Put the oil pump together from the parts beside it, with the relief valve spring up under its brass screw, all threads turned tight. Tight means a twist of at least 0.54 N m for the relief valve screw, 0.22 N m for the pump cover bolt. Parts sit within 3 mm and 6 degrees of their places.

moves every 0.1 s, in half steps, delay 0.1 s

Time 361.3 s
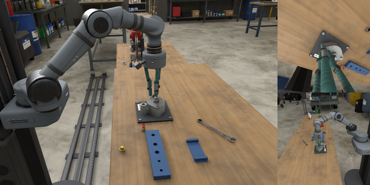C527 R514613467500600500600500491021e463528439

R500500500500392500500
R500500500498402499500e499500502
R500500500498420499488
R500500500500452500500
R500500500500480500500
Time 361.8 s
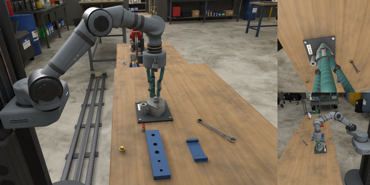C527 R514613467500600500570500572018e464527439

R501500498500494500500
hold
hold
R500500500500502500495
R500500500500500500504
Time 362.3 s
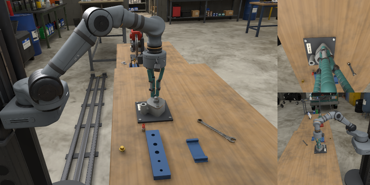C527 R514613467500600500568500574012e464527439

hold
hold
R500500500500536500500
R500500500500574500500
R500500500500596500500
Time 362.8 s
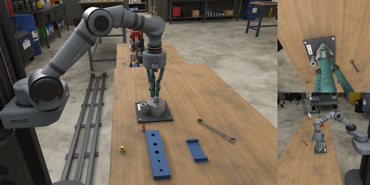C527 R514613467500600500580500560012e464527439

R500500500500606500500e499512497
R500500500500610500500
R500500500503612499500
R500500500503612499500
R500500500502612501500
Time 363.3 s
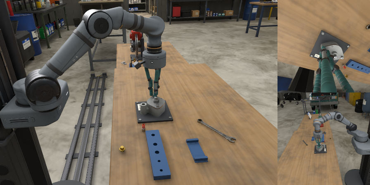C527 R514613467500600500594500466012e463529439

R500500500500612500500
R500500500500612500500e500510500
R500500500502610501500
R500500500502612501500
R500500500500612500500e500512500
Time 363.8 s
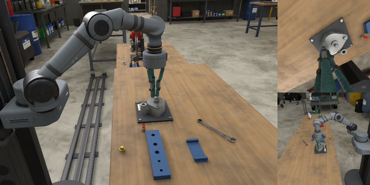C527 R514613467500600500518500402012e463530439

R500500500500612500500
R500500500501612498500
R500500500501612498500
R500500500500612500500e497516497
R500500500502612501500
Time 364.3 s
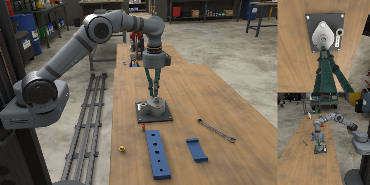C527 R514613467500600499424500435012e463533438

R500500500502610501500
R500500500500610500500
R500500500500612500500
R500500500500612500500
R500500500500612500500e499520497
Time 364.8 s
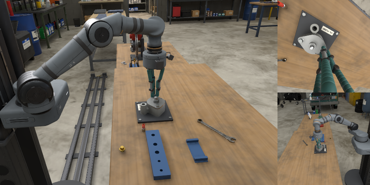C527 R514613467500600500406500533012e463536438

R500500500500610500500
R500500500500602500500
R500500500500584500510
R500500500500548500509
R500500500500508500500
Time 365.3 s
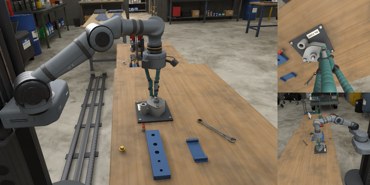C527 R514613467500600500467500594014e463540438

R500500500500464500500
R500500500500432500500
R500500500500410500500
R500500500500396500500
R500500500500390500500e500488500
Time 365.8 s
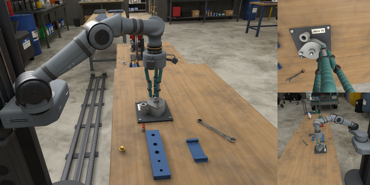C527 R514613467500600500424500565021e463538438

R500500500500388500500
R500498500500388500500
R500498500500388500500e500492500
R500500500498388499500
R500500500498388499500
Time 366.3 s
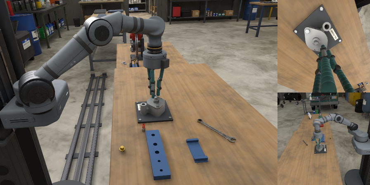C527 R514613467500600500405500467021e463535438

R500500500500388500500
R500502500500388500500
R500500500500388500500
R500500500500388500500e504494502
R500500500500388500500
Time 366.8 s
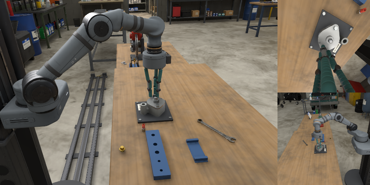C527 R514613467500600500481500402021e463531438

R501500498500390500500
R500500500498390499500
R499500502498388499500e499500502
R500500500500388500500
R501500498499388502500
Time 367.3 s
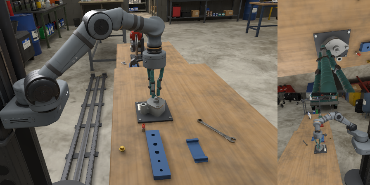C527 R514613467500600500575500434021e463530439

R500500500498388499500
R499500502498388499500
R498500499500388500500
R501500498500392500500
R503500499498402499500e500504500
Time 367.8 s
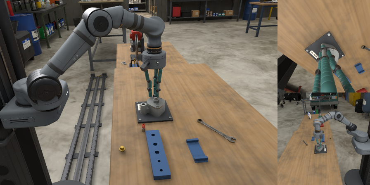C527 R514613467500600500595500532021e463527439

R499500502498418499479
R497500501500450500500
R500500500500480500500
hold
hold
